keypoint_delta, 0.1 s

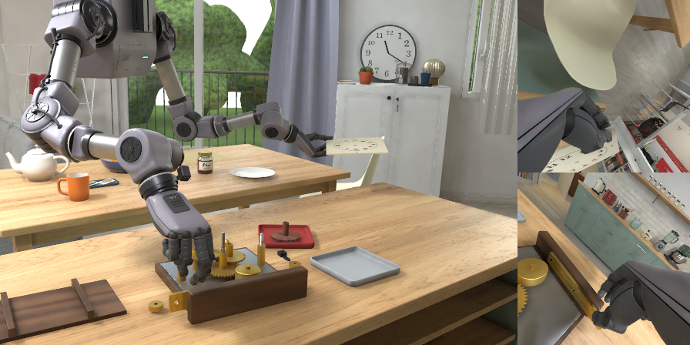R -106 366 804, 2 100 -5, 73 -5 -69, 23, tips 15 28 125, 22 66 126, 5 67 125, -11 40 66, -27 38 59. L 251 303 1764, 94 -22 25, -21 -97 -6, 0, tips 15 -40 124, 21 -52 125, 5 -53 125, -11 -54 121, -29 -53 108. Base. Camera 1301, 1 23 97, 100 -2 0

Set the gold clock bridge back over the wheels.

R494500493508499506498501509t500502499i500496499m500498499r500500500l500500500 L500500500500499501501499500t511452465i497529483m500513493r500507497l498501500 B500500500
